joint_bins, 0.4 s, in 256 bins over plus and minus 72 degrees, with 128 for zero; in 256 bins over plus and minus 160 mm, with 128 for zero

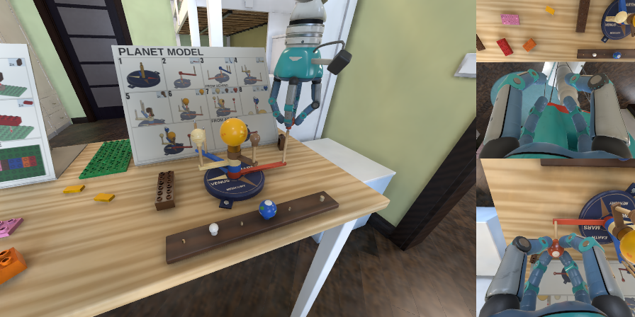R joints 84 35 -71 80 87 -89 -4, 522 -110 130, 0 0 -100, 41 91 0, 18, tips 0 -15 123, 15 0 123, 0 16 124, -15 0 124. L joints 109 73 -70 129 -57 92 56, 310 203 317, 0 0 -100, 90 -43 0, 37, tips 0 25 123, 25 0 123, 0 -26 123, -25 0 123. Torso joints 369. Base. Head 0 31. Camera 168 0 243, 86 0 -51, 0 -100 0

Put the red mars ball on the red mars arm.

128 128 128 128 128 128 128 5 128 127 129 130 128 129 128 130 129 126 128 129 127 127 128 128 127 127 129 71 128 126 128 126 128 128 128 130 128 130 128 128 128 128 128 128 128 128
